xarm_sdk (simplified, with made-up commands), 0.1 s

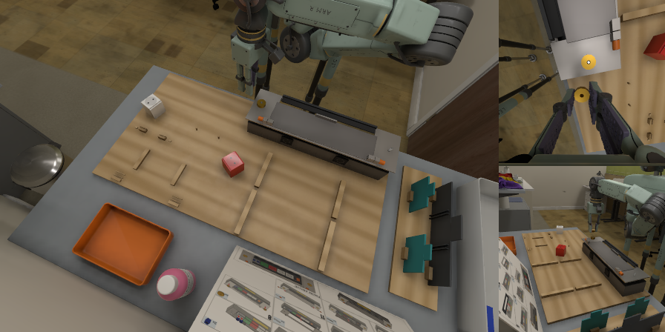R 446 -118 132, 0 1 -100, 94 -35 -1, 24. Base. Camera 920 -17 624, -42 -7 -90, -24 97 4
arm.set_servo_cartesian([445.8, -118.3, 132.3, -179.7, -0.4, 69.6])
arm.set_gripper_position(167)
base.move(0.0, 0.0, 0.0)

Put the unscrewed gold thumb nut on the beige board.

arm.set_servo_cartesian([441.1, -141.9, 95.3, -179.9, 0.1, 62.1])
arm.set_gripper_position(147)
